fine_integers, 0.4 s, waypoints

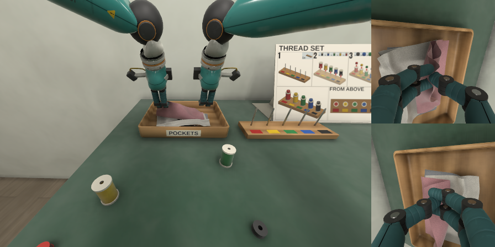R 624 -39 88, 44 4 -89, -89 -4 -45, 0, tips 0 3 141, 12 1 144, -12 -3 142. L 617 107 86, 44 1 -90, 90 5 44, 0, tips 0 3 141, 12 -7 145, -12 -6 144. Base. Head 3 32. Camera 198 5 258, 85 5 -53, 5 -100 0
62364,-3871,8767,-20029,19031,-4318,0,0,278,14079,1152,126,14406,-1152,-254,14241,61659,10718,8606,19170,20165,4588,0,0,265,14106,1151,-664,14465,-1152,-631,14445,0,0,0,541,5596

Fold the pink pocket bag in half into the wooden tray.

62107,-3927,8527,-20039,19041,-4295,41,0,-366,14311,1152,571,14623,-1151,484,14583,61540,10678,8454,19172,20175,4581,0,0,-1162,13289,1152,833,13746,-1151,673,13812,-2,-16,0,543,5596
